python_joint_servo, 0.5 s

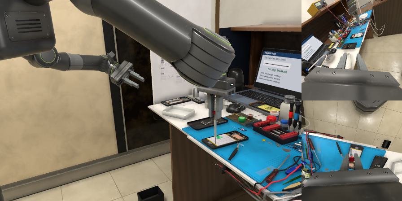R joints -6 57 98 56 -89 33, 364 -523 125, 0 0 -100, 47 88 0, 15. L joints 48 -13 32 66 -76 -132, 563 -173 169, -18 -91 -37, -77 37 -53, 30. Torso joints 829. Camera -392 -607 428, 88 35 -31, 35 -93 -7
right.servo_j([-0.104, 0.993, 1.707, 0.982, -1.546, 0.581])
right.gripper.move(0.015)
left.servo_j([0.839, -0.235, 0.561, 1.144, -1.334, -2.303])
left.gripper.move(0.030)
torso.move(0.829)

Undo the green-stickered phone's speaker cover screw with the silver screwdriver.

right.servo_j([-0.095, 0.993, 1.690, 0.986, -1.543, 1.652])
right.gripper.move(0.000)
